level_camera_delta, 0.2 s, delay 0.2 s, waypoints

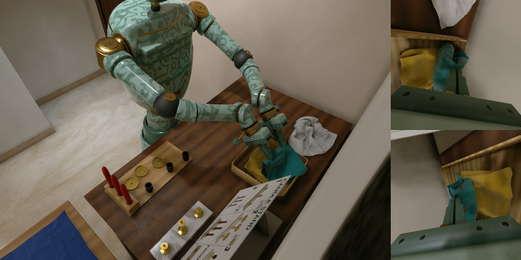R 276 782 601, 53 70 -48, -50 72 49, 2. L 343 777 665, 44 70 -56, 52 -71 -48, 2. Base. Camera 897, -2 72 69, 100 2 0

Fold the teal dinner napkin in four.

R494506503503501503498 L495506504500500500498 B500500500
